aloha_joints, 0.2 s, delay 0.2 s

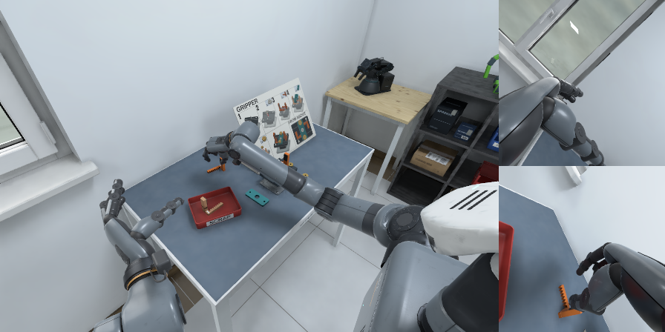R joints 42 33 -7 78 28 -66 -11, 758 -353 916, 27 -22 -94, 93 32 20, 22, tips 17 20 124, 26 73 125, 6 44 75, -13 41 67. L joints 29 25 7 125 -135 56 -97, 556 68 1204, 39 -92 -1, -91 -39 -14, 96, tips 17 13 122, 29 -106 123, 6 -107 125, -18 -107 121. Torso joints 555. Camera 198 255 1582, 42 -63 -65, -84 -55 0
[0.509, 0.444, 0.127, 2.179, -2.354, 0.974, -1.694, 1.00, 0.017, 0.013, 0.122, 0.029, -0.106, 0.123, 0.006, -0.107, 0.125, -0.018, -0.107, 0.121, 0.725, 0.575, -0.117, 1.369, 0.490, -1.152, -0.187, 0.23, 0.017, 0.020, 0.124, 0.026, 0.073, 0.125, 0.006, 0.044, 0.075, -0.013, 0.041, 0.067, 0.555]

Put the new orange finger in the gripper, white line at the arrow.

[0.509, 0.444, 0.127, 2.179, -2.353, 0.975, -1.694, 1.00, 0.017, 0.013, 0.122, 0.029, -0.106, 0.124, 0.006, -0.107, 0.125, -0.018, -0.107, 0.121, 0.857, 0.688, -0.069, 1.022, 0.963, -1.041, -0.854, 0.23, 0.017, 0.020, 0.124, 0.026, 0.073, 0.125, 0.006, 0.044, 0.074, -0.013, 0.041, 0.066, 0.555]
